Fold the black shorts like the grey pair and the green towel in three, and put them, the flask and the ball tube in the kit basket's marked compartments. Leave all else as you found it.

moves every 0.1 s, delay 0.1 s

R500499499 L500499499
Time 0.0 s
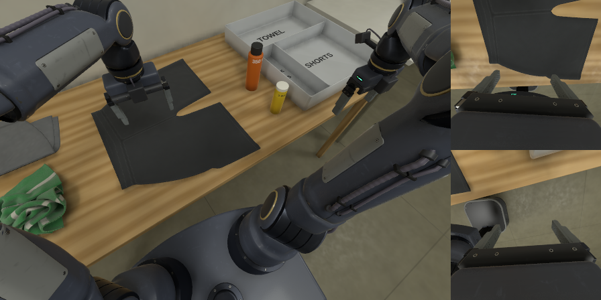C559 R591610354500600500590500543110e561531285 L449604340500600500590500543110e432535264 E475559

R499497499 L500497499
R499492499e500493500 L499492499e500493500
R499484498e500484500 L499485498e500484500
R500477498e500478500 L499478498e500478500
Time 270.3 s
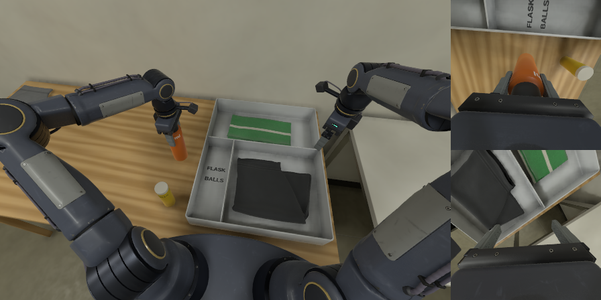C555 R582629356501600510563492577109e576537279 L454646366500600500484500401057e400573312 E508555

L501486499
L501487499
L501488499
L500489499
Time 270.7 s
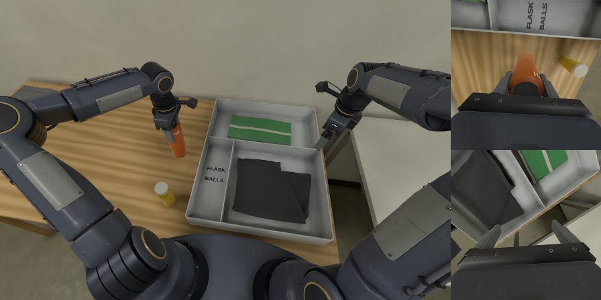C555 R582629356501600510563492577109e576537279 L454641366500600500484500401057e401569310 E508555

L500490499
L501491499
L501492499
L501494499
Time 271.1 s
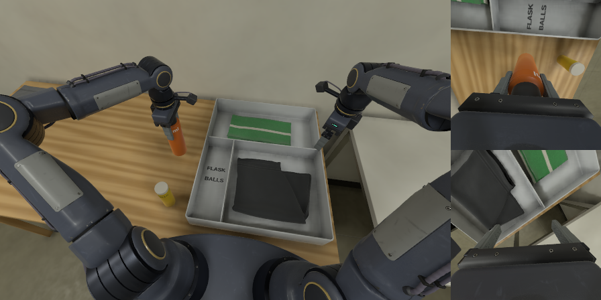C555 R582629356501600510563492577109e576537279 L454638366500600500484500401057e401568309 E508555

L500497499
hold
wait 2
L506499498e502504505
L512498498e504504508
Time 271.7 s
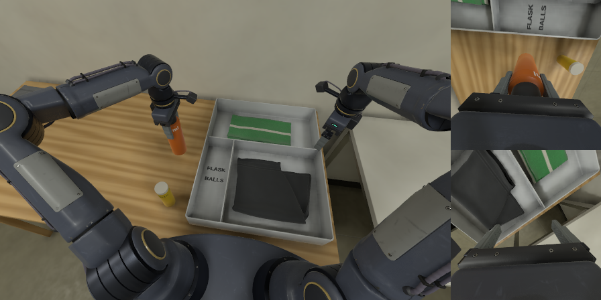C555 R582629356501600510563492577109e576537279 L454637366500600500484500401057e401568309 E508555

L515498498
L515498498
L516498497
L516498497
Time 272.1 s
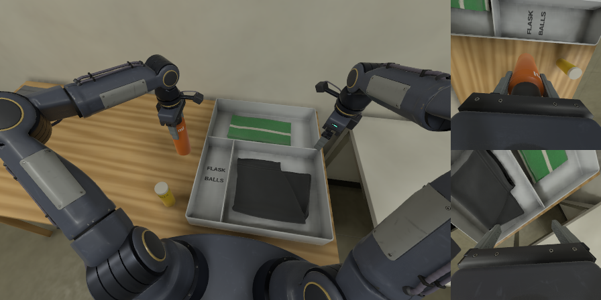C555 R582629356501600510563492577109e576537279 L460637366500600500484500401057e404568313 E508555

L517498497
L517499497
L518498498
L519498498
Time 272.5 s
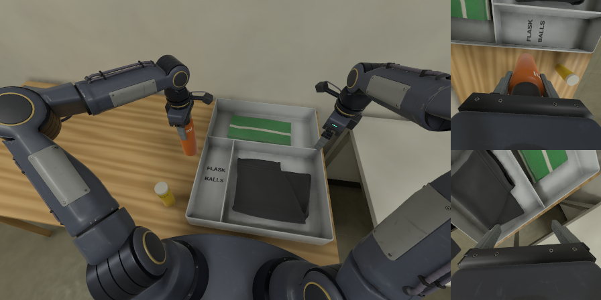C555 R582629356501600510563492577109e576537279 L467637365500600500484500401057e407568315 E508555

L519498498e511504511
L519499497e511505511
L520499497
L520498497
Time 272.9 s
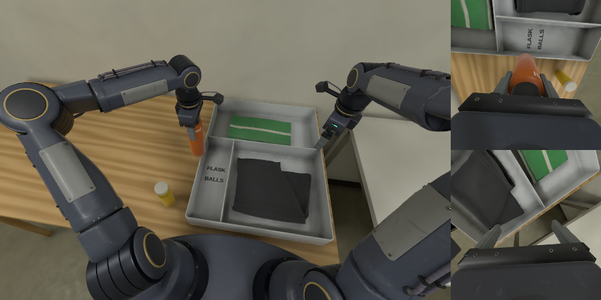C555 R582629355501600510563492577109e576537278 L475637365500600500484500401057e413569320 E508555

L520498498
L519499498
L519501498
L518503498
